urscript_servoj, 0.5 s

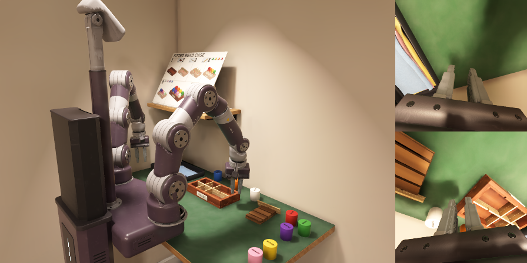R joints -1 8 27 107 18 31 -61, 428 -150 80, 13 16 -98, -73 68 1, 18. L joints 44 17 -4 131 4 36 13, 287 393 102, 3 -3 -100, -86 51 -4, 27. Torso joints 561. Base. Camera -412 -913 613, 62 75 -24, 77 -64 0
servoj([-0.0093, 0.1474, 0.4688, 1.8620, 0.3072, 0.5454, -1.0640]) # right
rq_move(206) # right
servoj([0.7623, 0.2929, -0.0643, 2.2794, 0.0681, 0.6318, 0.2201]) # left
rq_move(181) # left
set_torso([0.561])
set_base([0.000, 0.000, 0.0000])

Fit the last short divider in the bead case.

servoj([0.1531, 0.2684, 0.4501, 1.6938, 0.3196, 0.7022, -1.5345]) # right
servoj([0.7619, 0.2928, -0.0644, 2.2795, 0.0671, 0.6316, 0.2213]) # left
